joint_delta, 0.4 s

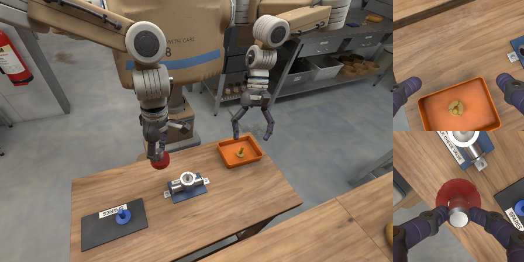R joints 119 15 -116 102 -66 23 -146, 385 -155 165, 0 0 -100, 79 -62 0, 18, tips 0 -17 146, 0 17 146. L joints 107 27 -102 126 -71 -23 -103, 425 135 171, 51 -19 -84, -35 -94 0, 80, tips 0 49 146, 0 -48 147. Torso joints 551. Base. Camera 721 -211 627, -60 30 -74, 38 92 7

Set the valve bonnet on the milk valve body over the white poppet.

R477338452249517591324485t500511496i500484494 L501500500502499500502501t500500500i500500500 B500500500
